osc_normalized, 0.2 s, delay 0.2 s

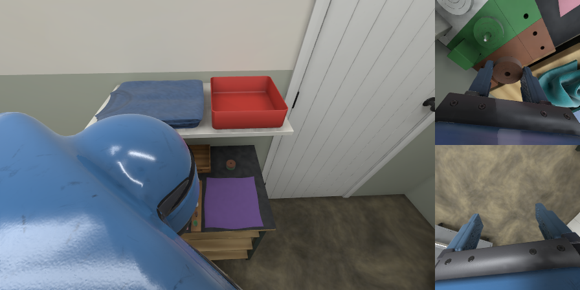R 516 -396 -7, 0 0 -100, 0 100 0, 94. L 167 783 84, -2 18 -98, -99 -12 0, 49. Head 52 46. Camera 80 64 776, 43 55 -72, 78 -62 0

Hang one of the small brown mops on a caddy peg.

[0.000, 0.000, 0.000, 0.000, 0.000, 0.000, -1.00, -0.004, 0.002, 0.000, 0.000, 0.000, 0.000, 0.05, 0.000, 0.000]
